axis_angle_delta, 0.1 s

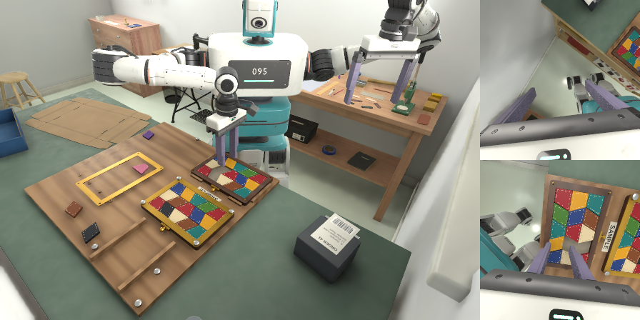R 317 -112 55, 0 0 -100, 74 -68 0, 47. L 330 300 261, 0 0 -100, 0 -100 0, 128. Base. Camera 1039 -131 602, -79 7 -61, 7 100 2

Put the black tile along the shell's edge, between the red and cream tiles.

right position: 3.0 -4.1 1.0; rotation: 0.00 0.00 -1.00 1.5
left position: 0.0 0.0 0.0
base: 0.0 0.0 0.0
